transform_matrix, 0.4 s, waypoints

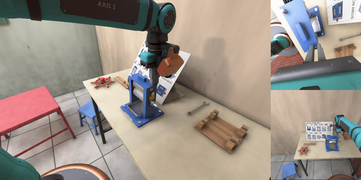R 544 -149 201, 0 0 -100, 90 -43 0, 12. Camera 134 -351 448, 68 50 -54, 58 -81 -1
matrix: 0.432 0.902 0.001 0.544 0.902 -0.432 -0.003 -0.149 -0.002 0.002 -1.000 0.201; gripper: 0.012

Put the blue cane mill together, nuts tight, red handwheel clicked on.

matrix: 0.958 0.287 -0.001 0.544 0.287 -0.958 -0.004 -0.149 -0.002 0.003 -1.000 0.200; gripper: 0.000
